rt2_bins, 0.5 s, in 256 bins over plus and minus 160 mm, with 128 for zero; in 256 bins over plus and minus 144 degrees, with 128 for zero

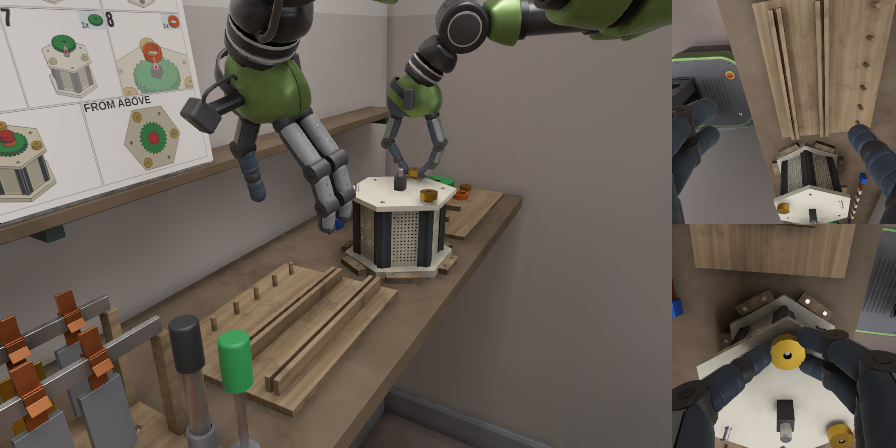R 531 16 143, -3 0 -100, -97 -23 3, 18, tips 0 -17 146, 12 18 147, -12 18 147. L 475 402 202, -3 -21 -98, 99 -14 0, 99, tips 0 59 146, 12 -58 147, -12 -57 147. Base. Camera 175 740 351, 55 -75 -36, -81 -58 -3

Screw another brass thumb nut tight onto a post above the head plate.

0 128 126 127 128 128 76 255 128 144 118 128 116 121 128 115 122 128 128 128 128 128 128 53 128 128 128 128 128 128 128 128 128 128 128 128
